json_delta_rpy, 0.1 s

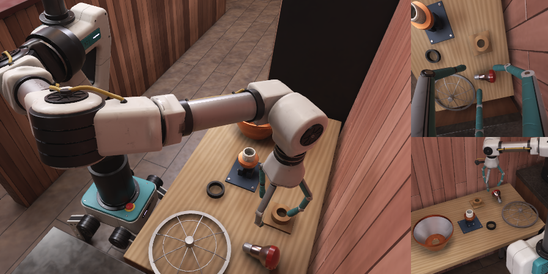R 678 -196 142, -1 0 -100, 65 -76 -1, 76, tips 0 -44 200, 38 22 199, -38 22 199. Camera 665 -624 793, -25 66 -71, 94 35 0

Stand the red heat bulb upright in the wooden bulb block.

{"arm": {"position": {"x": 6.2, "y": -13.2, "z": -10.3}, "rotation": {"roll": 0.1, "pitch": -0.3, "yaw": -3.8}}}
